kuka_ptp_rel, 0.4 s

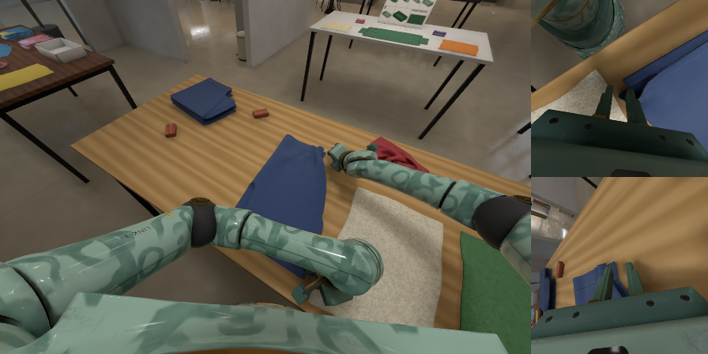R joints 62 33 -86 71 29 -39 -55, 658 -214 874, 76 11 -64, -38 -73 -57, 23. L joints 52 -11 -96 94 94 -130 83, 223 -109 871, 6 11 -99, 93 35 9, 23. Torso joints 391. Base. Camera 122 6 1420, 60 5 -80, 8 -100 0

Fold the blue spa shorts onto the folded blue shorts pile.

R: PTP_REL {A1 1.84, A2 0.99, A3 -0.99, A4 3.13, A5 5.59, A6 -5.31, A7 -0.50}
L: PTP_REL {A1 1.06, A2 1.31, A3 0.97, A4 2.35, A5 1.17, A6 0.01, A7 0.28}
